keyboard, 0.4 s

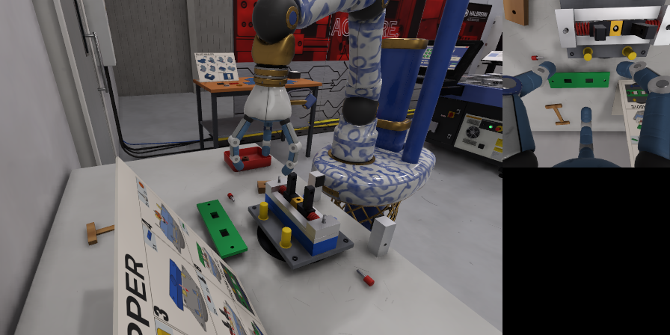R 29 219 488, -4 100 0, -13 0 -99, 88, tips 0 -52 146, 45 26 146, -45 26 146. Base. Camera 394, 1 44 90, 100 -2 0

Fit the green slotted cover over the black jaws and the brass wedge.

> a24 f7 s4 e14
